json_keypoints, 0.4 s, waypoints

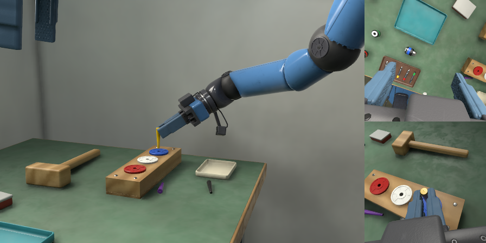R 588 -485 950, 79 33 -52, 38 -92 0, 10. L 663 -11 1196, 15 -6 -99, 9 -99 7, 94. Camera 360 482 1196, 17 -96 -22, -98 -18 0
{"right": {"points": [493.6, -524.6, 1012.9, 582.4, -471.2, 950.4, 594.0, -499.2, 950.3]}, "left": {"points": [645.1, -4.7, 1314.2, 668.1, -68.1, 1199.8, 657.4, 45.1, 1191.7]}}

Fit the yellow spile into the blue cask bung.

{"right": {"points": [493.2, -523.4, 1012.4, 583.7, -474.8, 949.5, 591.4, -493.4, 949.5]}, "left": {"points": [644.9, -4.0, 1314.4, 667.9, -67.5, 1199.9, 657.2, 45.8, 1191.8]}}
